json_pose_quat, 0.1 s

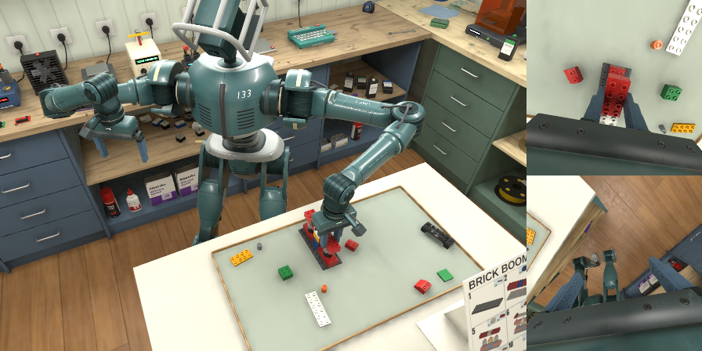R 345 -234 286, 0 0 -100, 0 -100 0, 110. L 392 354 90, 0 0 -100, 55 -83 0, 31. Base. Camera 1065 306 958, -71 -15 -68, -18 98 -2
{"right": {"position": [0.345, -0.234, 0.286], "rotation": [0.000, -1.000, 0.000, 0.000], "gripper": 0.110}, "left": {"position": [0.392, 0.354, 0.090], "rotation": [0.002, 0.958, 0.287, 0.000], "gripper": 0.031}, "base": [0.000, 0.000, 0.000]}

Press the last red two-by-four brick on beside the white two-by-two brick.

{"left": {"position": [0.392, 0.354, 0.083], "rotation": [0.002, 0.958, 0.288, 0.000], "gripper": 0.022}}
